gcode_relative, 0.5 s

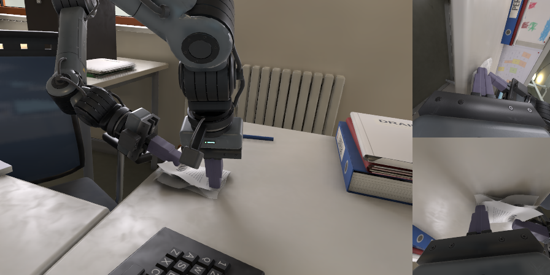R 546 -65 22, 7 34 -94, -100 -3 -9, 0. L 455 8 15, 92 -15 -37, 36 -9 93, 0. Base. Camera 599 -557 291, -14 92 -36, 98 18 7

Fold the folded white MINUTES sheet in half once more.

T1 G91 G1 X-0.4 Y-1.1 Z-3.7
T2 G91 G1 X0.4 Y-0.5 Z5.0 A0.0 B0.0 C0.0 S0.9
